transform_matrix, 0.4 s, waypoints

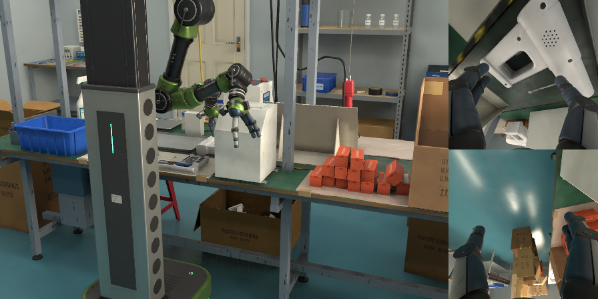R -4 -462 973, -4 -30 -95, 99 -14 0, 126, tips 0 -75 146, 12 74 147, -12 74 147. L 484 -129 831, 2 -26 -96, 64 74 -19, 108, tips 0 63 145, 12 -63 146, -12 -62 147. Base. Camera -1633 -1087 1468, 88 38 -29, 40 -92 -1
right matrix: 0.130 0.991 -0.039 -0.004 0.943 -0.136 -0.304 -0.462 -0.307 0.003 -0.952 0.973; gripper: 0.126; thumb: 0.000 -0.075 0.146; index: 0.012 0.074 0.147; middle: -0.012 0.074 0.147
left matrix: -0.768 0.640 0.019 0.484 0.614 0.744 -0.262 -0.129 -0.182 -0.189 -0.965 0.831; gripper: 0.108; thumb: 0.000 0.063 0.145; index: 0.012 -0.063 0.146; middle: -0.012 -0.062 0.147
base: 0.000 0.000 0.000

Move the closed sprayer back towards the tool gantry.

right matrix: 0.130 0.991 -0.039 -0.004 0.943 -0.136 -0.305 -0.462 -0.307 0.003 -0.952 0.973
left matrix: -0.392 0.920 0.025 0.471 0.878 0.382 -0.289 -0.129 -0.276 -0.091 -0.957 0.827; gripper: 0.109; middle: -0.012 -0.062 0.146
